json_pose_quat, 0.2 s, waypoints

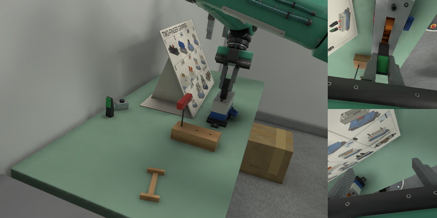R 658 -126 1029, 0 0 -100, 0 -100 0, 110. L 451 109 921, -15 42 -90, -94 -33 0, 19. Camera 27 927 1217, 58 -71 -41, -74 -67 12
{"right": {"position": [0.658, -0.126, 1.029], "rotation": [0.001, -1.000, 0.000, 0.002], "gripper": 0.110}, "left": {"position": [0.451, 0.109, 0.921], "rotation": [0.131, -0.795, 0.562, 0.186], "gripper": 0.019}}

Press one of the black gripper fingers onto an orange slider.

{"right": {"position": [0.658, -0.127, 1.029], "rotation": [0.000, -1.000, 0.000, 0.001]}, "left": {"rotation": [0.130, -0.799, 0.558, 0.184], "gripper": 0.000}}
